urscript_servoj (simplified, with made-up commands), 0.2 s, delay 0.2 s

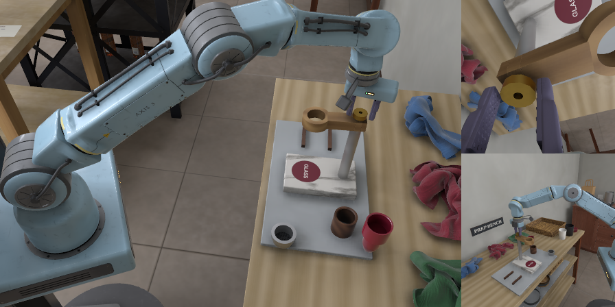R joints 5 53 13 56 -36 86 -70, 724 8 259, 0 0 -100, -79 61 0, 38. Torso joints 585. Base. Camera 243 -598 890, 21 65 -73, 95 -31 -1
servoj([0.0861, 0.9181, 0.2332, 0.9794, -0.6338, 1.4982, -1.2283])
rq_move(120)
set_torso([0.585])
set_base([0.000, 0.000, 0.0000])

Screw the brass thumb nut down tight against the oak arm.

servoj([0.1744, 0.9204, 0.3808, 1.0084, -0.7551, 1.4985, -2.0102])
set_base([0.000, 0.000, -0.0001])
